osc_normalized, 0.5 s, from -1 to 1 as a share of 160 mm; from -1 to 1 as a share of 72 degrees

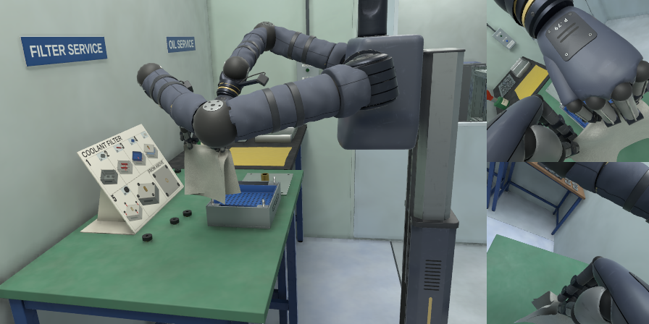R 437 108 1132, 0 1 -100, 40 92 1, 0, tips 14 40 125, 21 51 126, 4 51 126, -12 48 122, -28 49 109. L 534 70 1132, 0 -1 -100, 40 92 -1, 0, tips 15 -36 126, 19 -51 126, 4 -51 126, -12 -47 122, -27 -49 109. Base. Camera 131 1120 1396, 23 -93 -28, -97 -22 -6

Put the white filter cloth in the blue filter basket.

[0.000, -0.006, 0.005, 0.000, 0.000, 0.000, 1.00, 0.000, 0.000, 0.000, 0.000, 0.000, 0.000, 0.000, 0.000, 0.000, 0.000, 0.000, 0.000, 0.000, 0.000, 0.000, 0.000, 0.000, 0.000, 0.000, 0.000, 0.000, 1.00, 0.000, 0.000, 0.000, 0.000, 0.000, 0.000, 0.000, 0.000, 0.000, 0.000, 0.000, 0.000, 0.000, 0.000, 0.000, -0.100, 0.011, -0.179]
